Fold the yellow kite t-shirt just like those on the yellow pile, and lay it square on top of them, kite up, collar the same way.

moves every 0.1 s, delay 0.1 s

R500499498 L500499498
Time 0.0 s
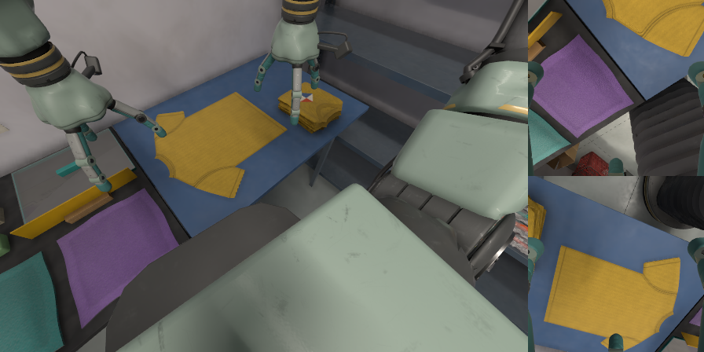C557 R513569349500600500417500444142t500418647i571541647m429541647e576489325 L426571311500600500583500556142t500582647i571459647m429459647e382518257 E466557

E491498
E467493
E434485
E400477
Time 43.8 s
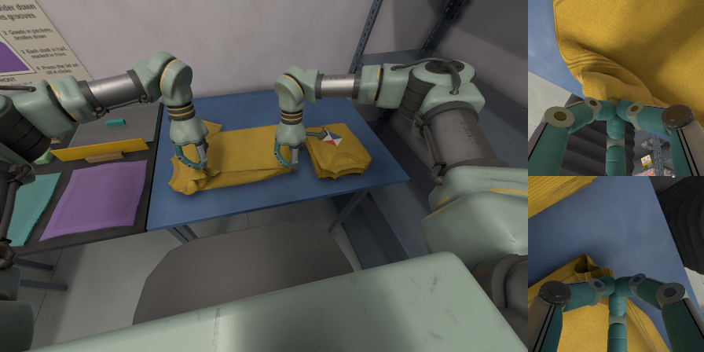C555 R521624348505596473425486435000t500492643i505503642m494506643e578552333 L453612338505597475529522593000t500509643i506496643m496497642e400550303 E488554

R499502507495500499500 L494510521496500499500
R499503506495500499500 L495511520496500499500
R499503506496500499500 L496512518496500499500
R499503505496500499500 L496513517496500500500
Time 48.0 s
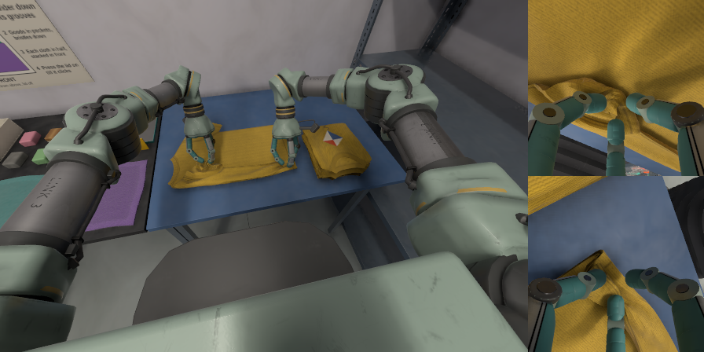C555 R520630356510588454424476439024t500480647i517510647m483510647e563555336 L450630360508592463530533590025t500521647i517490646m483490647e429560313 E488554

R499497499t500496500i504502500m496503500 Lt500504500m496498500
R499497499t500496500i504502500m497502500 L500497497t500504500i503498500m496498500
R500496499t500496500i504502500m496502500 L500497497t500504500i504498500m497498500
Rt500496500i503502500m497502500 L500497497t500504500m497498500
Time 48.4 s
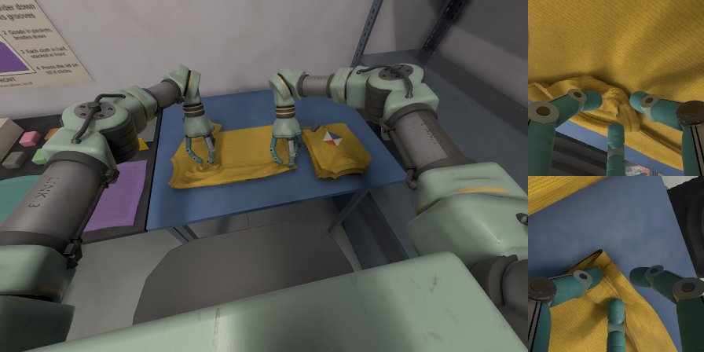C555 R520629356509588454424476439033t500475647i521512646m479512646e563555336 L450629359508592463530533590034t500525647i521488646m478488647e429560313 E488554

R500497498t500496500i504502500m496502500 L500497497t500504500i504498500m496498500
R500497498m497502500 L500497497
hold
hold
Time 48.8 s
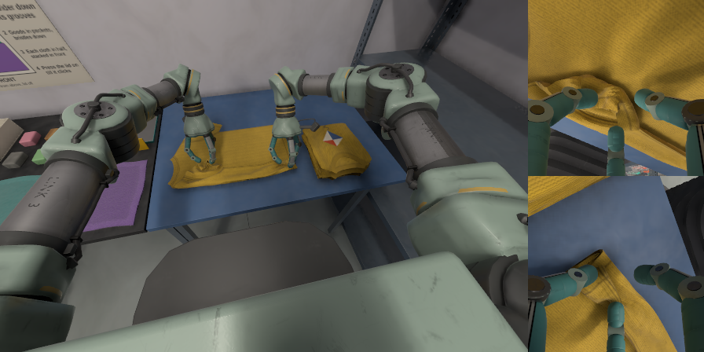C555 R520629356510588454424476439042t500471647i525514646m475514646e563555336 L450629359508592463530533590042t500529647i525486646m475486647e429559313 E488554

hold
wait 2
L499498495
L500498494
hold
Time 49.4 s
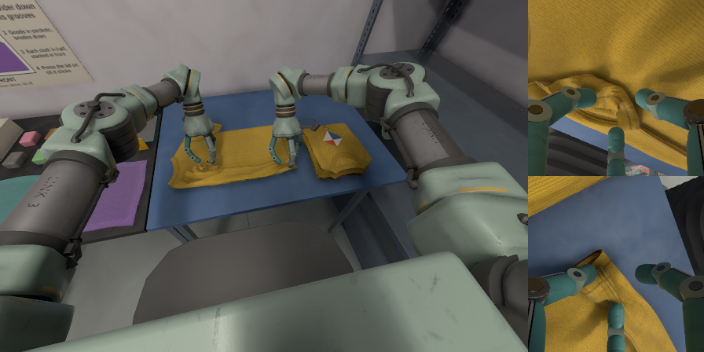C555 R520629356509588454424476439044t500470647i526515646m474515646e563555336 L450628359508592463530533589044t500530647i526485646m474485647e429559313 E488554

L500498495
hold
hold
hold
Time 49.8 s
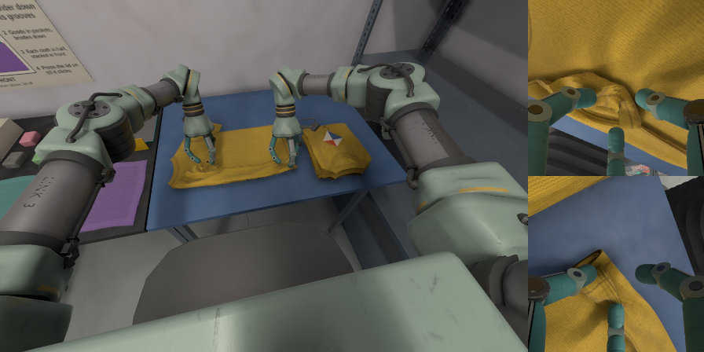C555 R520629356509588454424476439044t500470647i526515646m474515646e563555336 L450628359508592463530533590044t500530647i526485646m474485647e427559313 E488554

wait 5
R499498500504500501500t500498500i501501500m499501500 L499499497504503501500t500502500i502499500m499499500
R500498502508500502500t500496500i503502500m497502500 L498498496507506501500t500504500i503498500m497498500
R500497503513500503500t500497500 L497498495511509502500t500503500
R500497504515500503500t500497500i503502500m497502500 L497497494513511502500t500504500i503498500m497498500
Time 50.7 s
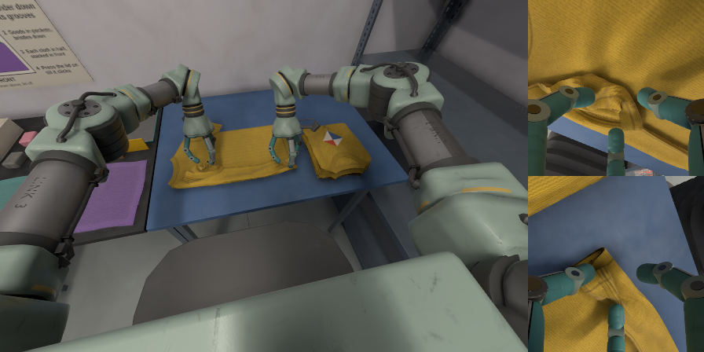C555 R520629356509590457425478438047t500468647i527516647m473516646e564554335 L450628359507594465532531590048t500532647i528484646m473484647e424558312 E488554

R500496504517500503500t500498500i503501500m497501500 L498497494515512502500
R500496505518500504500t500496500i503502500m496502500 L498496494515513502500t500504500i504498500m497498500
R500496505519500504500i503502500 L498496495516514502500
R500496505519500504500t500496500i503502500m497502500 L498496495516514502500t500503500i504498500m496498500
